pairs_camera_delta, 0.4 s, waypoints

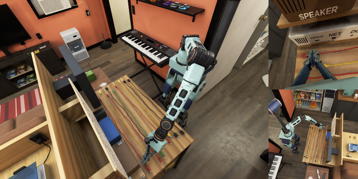R 61 416 763, -40 86 30, -67 -50 54, 0. Base. Camera 889, -11 -66 -74

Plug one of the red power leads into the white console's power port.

position x=-1 y=-1 z=-12 rotation rx=-3.9 ry=-10.8 rz=-9.8 grip=+15 | base forward=+0 left=+0 turn_left=+0.0
